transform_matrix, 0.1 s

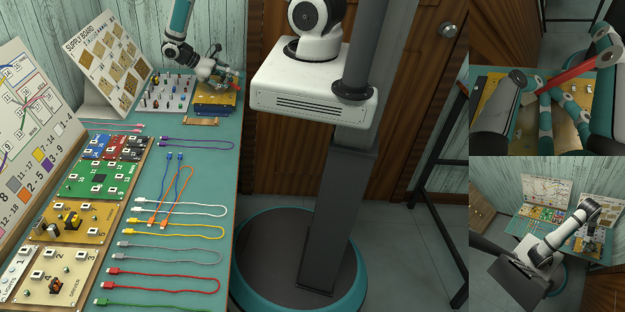R 382 -250 838, -72 -34 -60, 26 67 -69, 9, tips 0 -14 145, 89 -29 145, 5 10 144, -9 8 146, -89 -29 145. Base. Camera -31 914 1461, 24 -74 -62, -95 -32 1
matrix: -0.637 0.263 -0.724 0.382 0.660 0.671 -0.338 -0.250 0.397 -0.694 -0.601 0.838; gripper: 0.009; thumb: 0.000 -0.014 0.145; index: 0.089 -0.029 0.145; middle: 0.005 0.010 0.144; ring: -0.009 0.008 0.146; little: -0.089 -0.029 0.145
base: 0.000 0.000 0.000

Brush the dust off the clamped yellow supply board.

matrix: -0.636 0.260 -0.726 0.381 0.658 0.674 -0.335 -0.246 0.403 -0.691 -0.600 0.838; gripper: 0.015; thumb: 0.001 0.017 0.120; middle: 0.002 -0.020 0.124; ring: -0.006 -0.008 0.137; little: -0.090 -0.029 0.145
